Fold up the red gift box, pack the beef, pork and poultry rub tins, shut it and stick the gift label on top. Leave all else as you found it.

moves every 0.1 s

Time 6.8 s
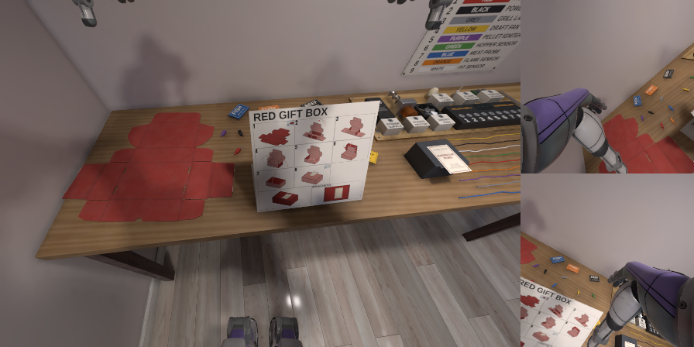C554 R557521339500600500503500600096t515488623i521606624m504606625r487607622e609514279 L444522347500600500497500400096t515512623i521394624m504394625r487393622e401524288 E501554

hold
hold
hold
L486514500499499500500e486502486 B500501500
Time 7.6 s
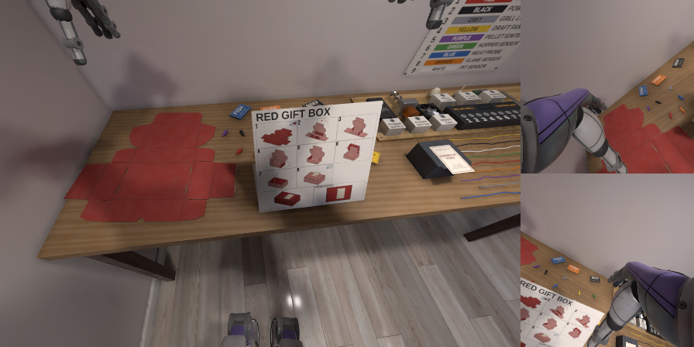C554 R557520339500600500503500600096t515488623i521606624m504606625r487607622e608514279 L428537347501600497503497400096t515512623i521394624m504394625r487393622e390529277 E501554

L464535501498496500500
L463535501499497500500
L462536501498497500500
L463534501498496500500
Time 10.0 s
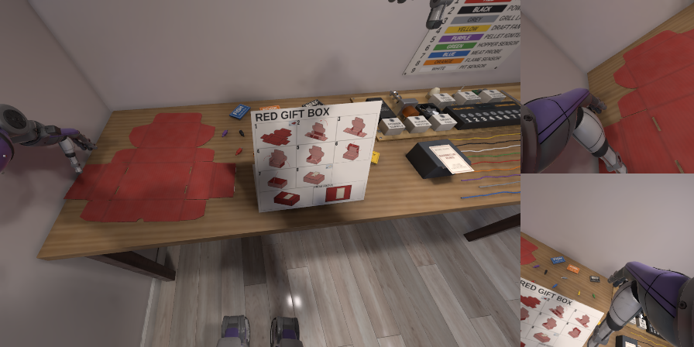C554 R557520339500600500503500600096t515488623i521606624m504606625r487607622e608514279 L361619352503599487523486404096t515512623i521394624m504394625r487393622e388553267 E501554

hold
R499501500
R495502500499500502500
R490504499498499505500
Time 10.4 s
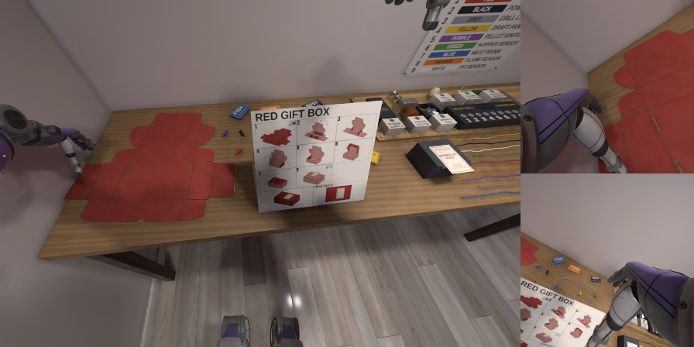C554 R556521339498600499502501600096t515488623i521606624m504606625r487607622e608514279 L361619352503599487523486404096t515512623i521394624m504394625r487393622e388553267 E501554

R486506498497498507500e500500500
R481508497496498509500
R476509496494499512500e499501501
R470510494492499516500e498501502
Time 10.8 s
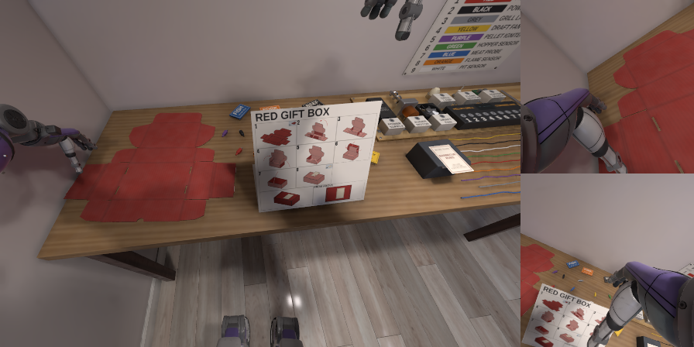C554 R546525338483598492499508600096t515488623i521606624m504606625r487607622e607515280 L361619352503599487523486404096t515512623i521394624m504394625r487393622e388553267 E501554

R466510492490499518500e499503502
R463511490488500520500e499506503
R460507487486501522500e498504503
R457505484482502524500e498504503
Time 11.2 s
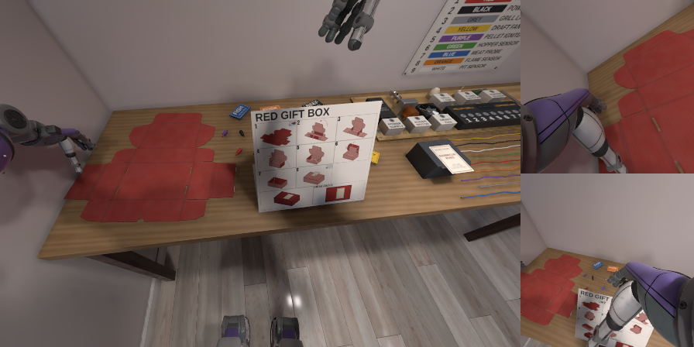C554 R529528332455586475495526597096t515488623i521606624m504606625r487607622e606517281 L361619352503599487523486404096t515512623i521394624m504394625r487393622e388553267 E501554

R456502482478504526500e497505504
R456499481474506528500e497505504
R456493481470508529500e498505503
R458488483466510529500e497507504
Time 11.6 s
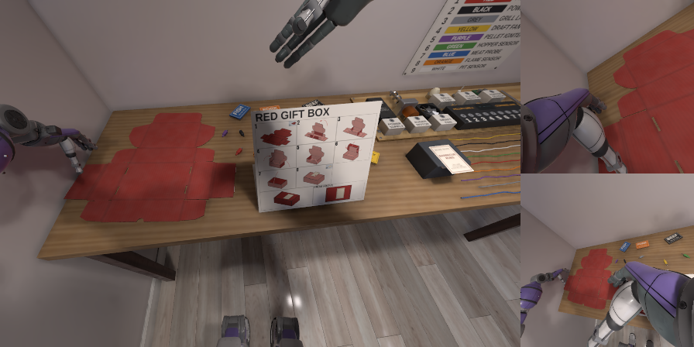C554 R509525323424546454487558581096t515488623i521606624m504606625r487607622e605518283 L361619352503599486523486404096t515512623i521394624m504394625r487393622e388553267 E501554

R460483486461512530500e496508505
R465480493456513529500e496508505
R470478501451515528500e496509505
R475478510448516526500e496508505
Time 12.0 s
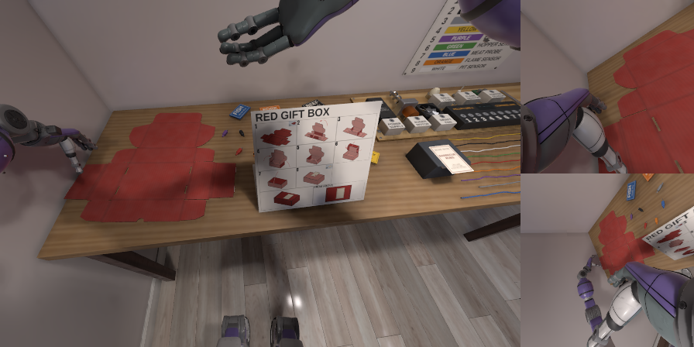C554 R494513322409481463468588535096t515488623i521606624m504606625r487607622e603521285 L361619352503599487523486404096t515512623i521394624m504394625r487393622e388553267 E501554

R480483519443517524500e496509505
R486490530438519523500e495510505
R491499539435520521500e496510504
R496513545432520520500e495510504
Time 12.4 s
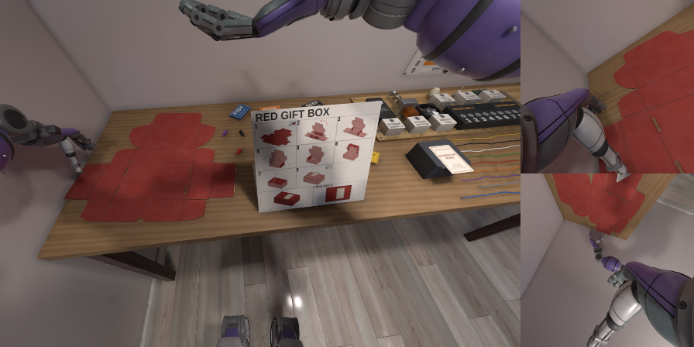C554 R488509338421445526439573469096t515488623i521606624m504606625r487607622e601525287 L361619352503599487523486404096t515512623i521394624m504394625r487393622e388552267 E501554

R500528549429520519500e495510505
R504541549428521518500e494509505
R507552546426523518500
R508551537427526519500
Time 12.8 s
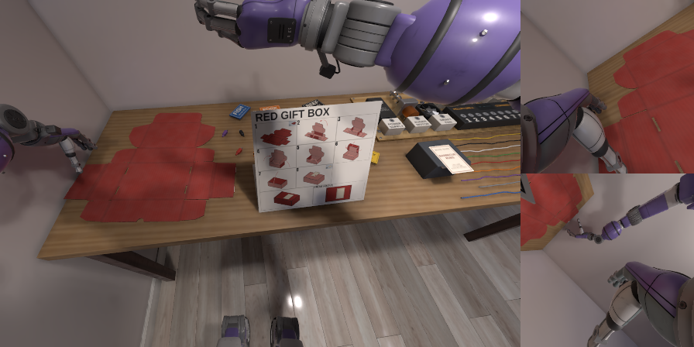C554 R492529360451493587413501451096t515488623i521606624m504606625r487607622e599529289 L361619352503599487523486404096t515512623i521394624m504394625r487393622e388553267 E501554

R507543527432527519500 L500500500
R505518517444525519500
R503488510457524520500
R503460505468523521500
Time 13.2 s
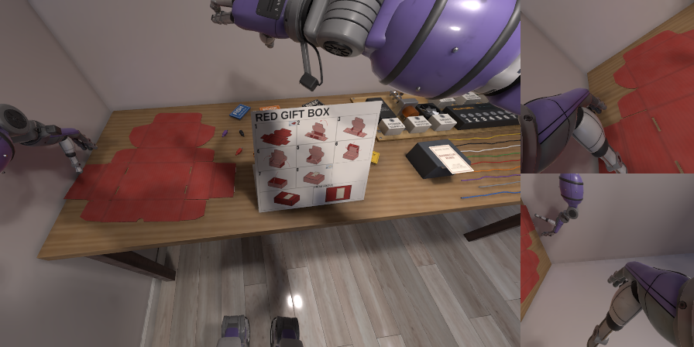C554 R495535367476551583411454503096t515488623i521606624m504606625r487607622e594530293 L361619352503599487523486404096t515512623i521394624m504394625r487393622e388553267 E501554

R506440500476522522500e486496509
R511429495480521523500e485495509
R517429489482520525500e485495509
R522434485483519526500e486495508
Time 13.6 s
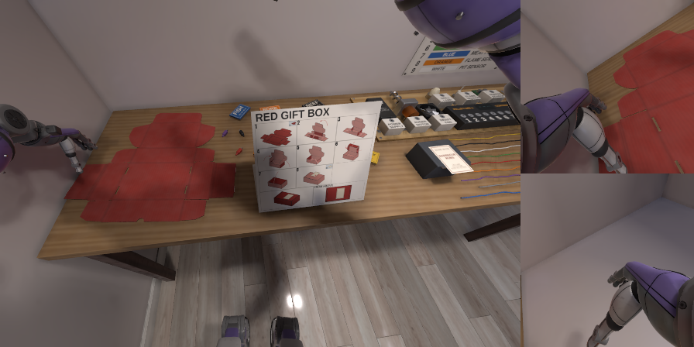C554 R500508364478567570439434544096t515488623i521606624m504606625r487607622e588528296 L361619352503599486523486404096t515512623i521394624m504394625r487393622e388552267 E501554

R524442482481518526500e485495508
R522454480479516525500e483493508
R511472481474514524500e477493510
R486498487468511519500e465491514
